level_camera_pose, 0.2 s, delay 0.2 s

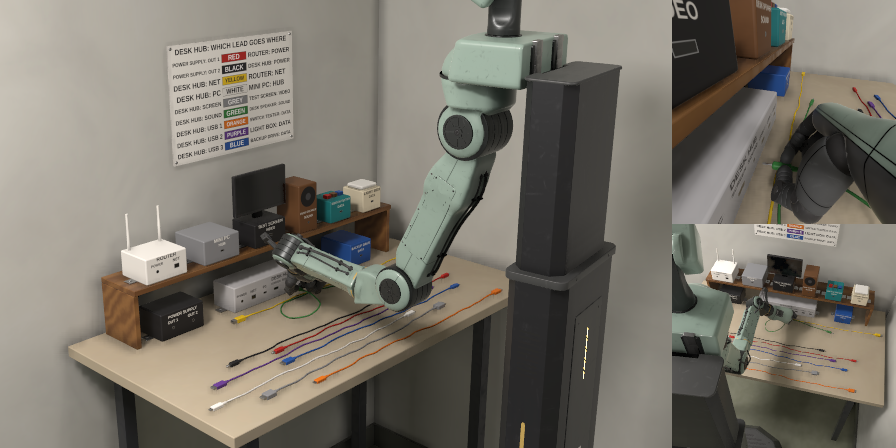R -101 959 2310, -31 85 42, 76 -4 65, 0, tips 22 43 128, 24 67 132, 8 54 75, -14 52 67. Base. Camera 1760, 0 32 95, 100 0 0
R475740827469585542576496565000t500500500i500500500m500500500r500500500 B500500500

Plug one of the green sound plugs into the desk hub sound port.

R473739829468584543577496564000t503510495i502489493r500501500
